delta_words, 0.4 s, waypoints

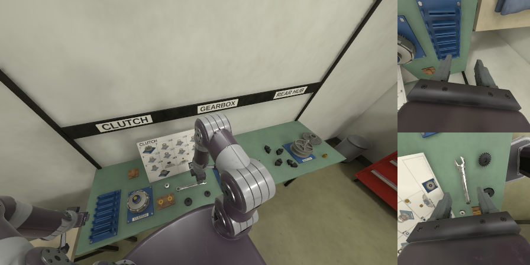R -3 756 361, -6 99 11, 27 13 -95, 60. L -539 695 136, -40 88 25, -92 -36 -18, 54. Base. Camera 901, 0 72 70, 100 0 0

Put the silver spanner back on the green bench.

done
